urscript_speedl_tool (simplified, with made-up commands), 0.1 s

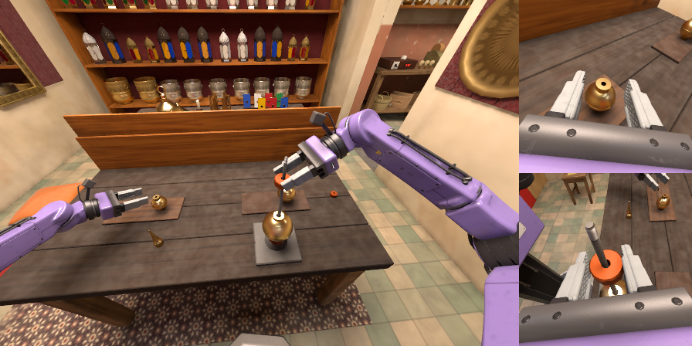R 59 294 317, -83 50 -24, -28 0 96, 42. L -449 500 436, 65 34 68, 72 0 -69, 53. Base. Head 4 41. Camera 621, 0 66 75, 100 0 0

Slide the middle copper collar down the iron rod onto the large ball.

right: speedl(in_tool([-0.187, 0.001, 0.100, 0.00, 0.00, 0.00]), a=5)
right: rq_move(168)
left: speedl(in_tool([0.000, 0.000, 0.000, 0.00, 0.00, 0.00]), a=5)
left: rq_move(111)
set_base([0.000, 0.000, 0.00])
set_head([0.00, 0.00])
